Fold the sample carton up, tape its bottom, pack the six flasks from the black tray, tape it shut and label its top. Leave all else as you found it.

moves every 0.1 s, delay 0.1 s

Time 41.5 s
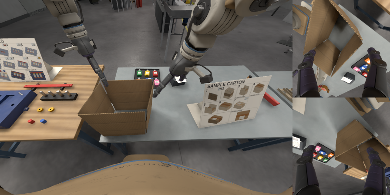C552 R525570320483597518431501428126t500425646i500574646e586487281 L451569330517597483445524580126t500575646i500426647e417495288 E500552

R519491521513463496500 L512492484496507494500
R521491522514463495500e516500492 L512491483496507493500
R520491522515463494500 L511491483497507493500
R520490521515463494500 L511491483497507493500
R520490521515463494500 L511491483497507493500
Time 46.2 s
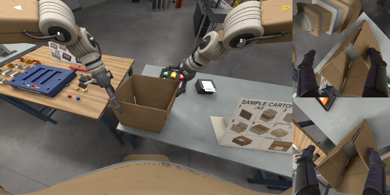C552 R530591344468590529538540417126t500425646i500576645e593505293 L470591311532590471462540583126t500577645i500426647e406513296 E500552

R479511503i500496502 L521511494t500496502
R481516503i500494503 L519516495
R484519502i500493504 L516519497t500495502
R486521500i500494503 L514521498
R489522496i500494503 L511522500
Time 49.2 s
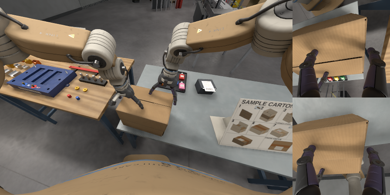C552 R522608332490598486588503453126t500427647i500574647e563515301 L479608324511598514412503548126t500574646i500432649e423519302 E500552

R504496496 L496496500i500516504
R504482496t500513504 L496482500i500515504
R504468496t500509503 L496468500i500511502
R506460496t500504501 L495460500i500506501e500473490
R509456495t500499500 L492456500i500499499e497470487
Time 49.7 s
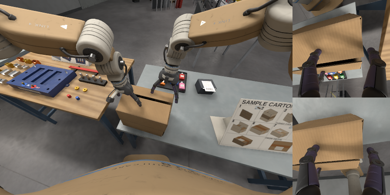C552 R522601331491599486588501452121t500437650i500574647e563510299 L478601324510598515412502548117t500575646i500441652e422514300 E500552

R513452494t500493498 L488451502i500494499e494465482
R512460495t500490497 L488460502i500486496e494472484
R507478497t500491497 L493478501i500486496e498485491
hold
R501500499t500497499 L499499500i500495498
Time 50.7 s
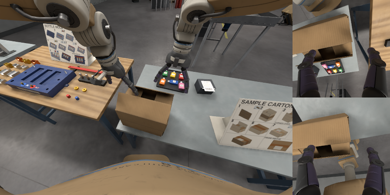C552 R528581330492599485588499453126t500425646i500574647e566498293 L473581326509598515412501548126t500575646i500427647e420500292 E500552

B503464469
B504455461
B504449456
B504443451
B504437445
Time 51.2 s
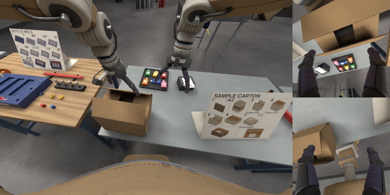C552 R528581330492598485588500452126t500425646i500574647e566498292 L473581326509598515412500548126t500575646i500426647e420500292 E500552

B504434442
B504431441
B504432442
B504431441
B504436444
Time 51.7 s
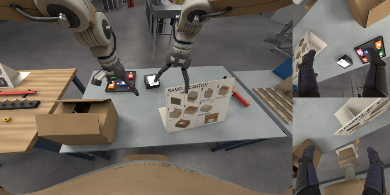C552 R527581330492598485588500453126t500425646i500574647e566498292 L473581325509598515412500548126t500575646i500426647e419500292 E500552

B504438447
B503443451
B503451457
B503459464
B503467471
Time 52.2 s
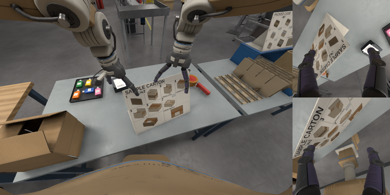C552 R527581330492598485588500452126t500425646i500574647e564498292 L472581325508599515412500548126t500575646i500426647e418500292 E500552

B502476479
B501485488
B501493495
B504495495
B509491488
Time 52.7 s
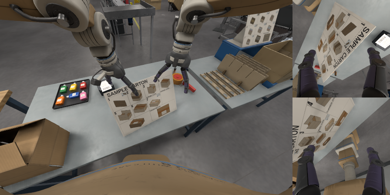C552 R527581330492598485588500453126t500425646i500574647e564498292 L472581325508598515412500548126t500575646i500426647e418500292 E500552

B514484480
B520477473
B524471467
B529465460
B532461455
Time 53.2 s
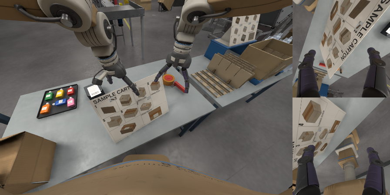C552 R528581330492598485588500452126t500425646i500574647e566498293 L473582326509598515412500548126t500575646i500426647e420500293 E500552

B536455449
B537453447
B539451444
B540450442
B539450443
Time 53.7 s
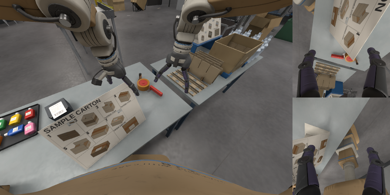C552 R528581330492599485588500453126t500425646i500574647e566498292 L473581326509598515412500548126t500575646i500426647e420500292 E500552

B539450444
B539452445
B536456449
B533458453
B529463458
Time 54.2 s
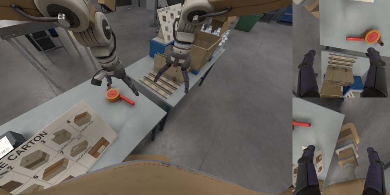C552 R527581330492598485588500452126t500425646i500574647e565498292 L473581325508598515412500548126t500575646i500426647e419500292 E500552

B525469464
B521475471
B516481478
B511487485
hold
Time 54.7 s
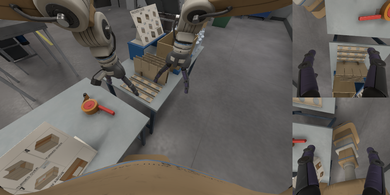C552 R527581329492598485588500452126t500425646i500574647e565498292 L472581325508598515412500548126t500575646i500426647e418500291 E500552

hold
hold
hold
hold
hold
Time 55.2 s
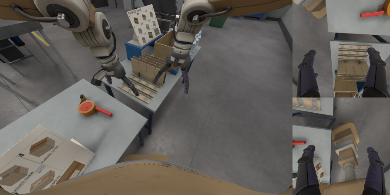C552 R527581330492599485588500453126t500425646i500574647e566498293 L473581326509598515412500548126t500575646i500426647e419500292 E500552

hold
hold
L483512502501513506500t500497500i500504500
L465526507501527512500t500488500i500512500
L458532509501532514500t500488500
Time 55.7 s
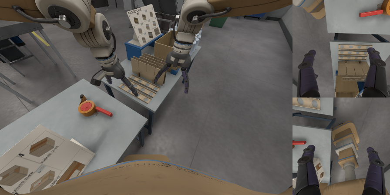C552 R527581330492598485588500453126t500425646i500574647e565498293 L468585327505599515419495559126t500572646i500429647e417502293 E500552

L458532509500532514500t500490499i500510499
L460531508499531514500t500493499i500510499
L460531508498532514500t500495500i500511500
L460530509497531514500t500495500i500512500
L460530509496531515500t500494500i500512500
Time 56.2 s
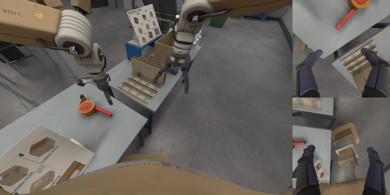C552 R527581330492599485588500453126t500425646i500574647e566498292 L445604332488598514470483594093t500557646i500447647e414509296 E500552

L461531508495531514500t500492500i500512500e495525509
L459532508494532514500t500492500i500512500e493531510
L459531509493531514500t500492500i500512500e493531508
L462529508493529514500t500492500i500505500e496530507
L477517504495518509500t500492500i500505500e498519504
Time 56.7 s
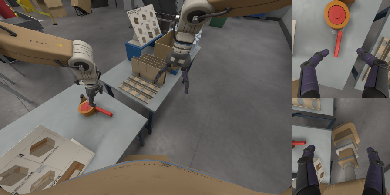C552 R527581330492599485588500452126t500425646i500574647e566498292 L424619337473595514525493597066t500546646i500464647e411520299 E500552

Lt500490500i500504500
L501499499t500497500i500506499
Lt500487498i500521495
L501498499t500495500i500501500
Lt500498500i500498501
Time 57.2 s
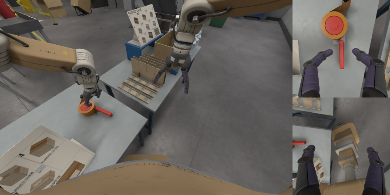C552 R527581330492599485588500452126t500425646i500574647e566498292 L418624338468594514540500592043t500534646i500475645e410524300 E500552

Lt500502501i500490502
L501498499
L502498499
hold
hold
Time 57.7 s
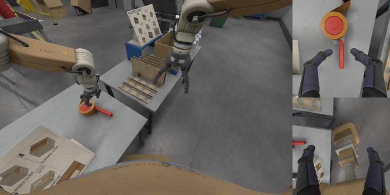C552 R527581330492598485588500453126t500425646i500574647e566498292 L418624338468594514540500592045t500532646i500470646e411524300 E500552

hold
L501516498500501500500e499519503
L501534498500502500500e499537505
L498541499e500541504
L496540501501501500500t500495500i500505500e500539501
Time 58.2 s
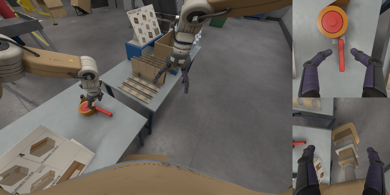C552 R527582330492599485588500453126t500425646i500574647e566498292 L419634338468594514541501591045t500532646i500470646e410532301 E500552

L496538501e500539499
L496533501t500495500i500505500e502534498
L497526499t500495500i500505500e505523499
L500515499t500495500i500505500e506513500
L501506499t500495500i500505500
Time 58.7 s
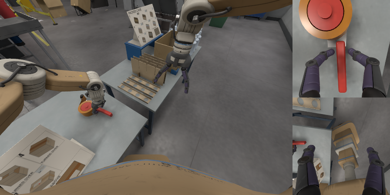C552 R527581330492599485588500452126t500425646i500574647e566498292 L416652339468594514542500591030t500523646i500477646e411550301 E500552

Lt500495500i500505500
Lt500495500i500505500
Lt500495500i500505500
Lt500495500i500499500
Lt500495498i500509497
Lt500484492i500526488
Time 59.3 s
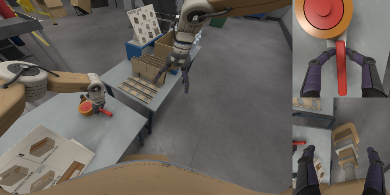C552 R527581330492598485588500453126t500425646i500574647e566498292 L416653339468594515542500591018t500516646i500482647e411551301 E500552

Lt500474485i500541476
Lt500471483i500543472
hold
hold
R497497500500503502500t500512500i500488500 L503485498499500498500t500472484
R492496501500507504500 L505473497498500495500
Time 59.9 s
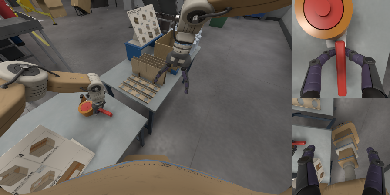C552 R527581330492598485588500452126t500426647i500574647e566498292 L416653339468594514542500591015t500515645i500483646e411551301 E500552

R490495501500508505500t500510499i500490499 L505468496497500494500
R491495501500508505500t500500501i500497501 L506467496497500494500
R492495502500508505500t500512502i500480502 L509469495497501494500
R492496502500508505500t500500499i500499499 L512470493496501494500
R491497501500508505500t500499498i500503498 L513471493496501495500
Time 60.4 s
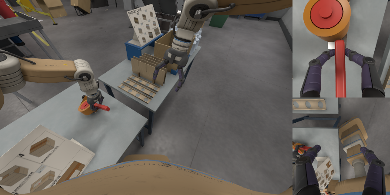C552 R522579332481597486579507439093t500443648i500553649e569500293 L420637337480597511543499590015t500514645i500483646e403540299 E500552

R492497501499508505500t500503500i500495500 L513472493497501495500
R493497502499508505500t500500499i500504499 L514473492497500495500
R492497502499508505500 L515474491496500495500e501482499
R492498502499509505500 L518474491496501494500e503479499
R494498503499508505500 L518476491497501494500e503484499
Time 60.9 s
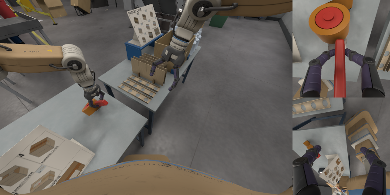C552 R516578334471595488568512428101t500440646i500558647e572502295 L428624333491600505544499590015t500514645i500483646e400531297 E500552

R493499502499508506500 L518476491496501494500
R493499503499508505500 L518476491495501493500
R493499503499508505500 L517475491496501492500
R493499503499508505500 L514474492496501493500e501486497
R493500502498508505500 L509471495497501496500e505480497
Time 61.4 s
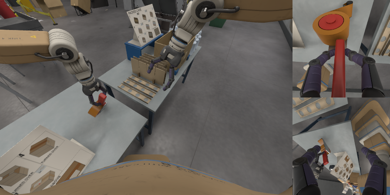C552 R511578336461592491555516418103t500440646i500560646e575506297 L437612329506600498545499589015t500514645i500483646e398525295 E500552

R494501502498508505500 L504469498499499498500e504480496
R494501503498508505500 L503466501501489497500e496482492
R493501503498508505500 L504464504503479494500e491482488
R493500502498508505500 L505465505503474492500e488486487
R493500502498507505500 L505467506503472491500e486493488
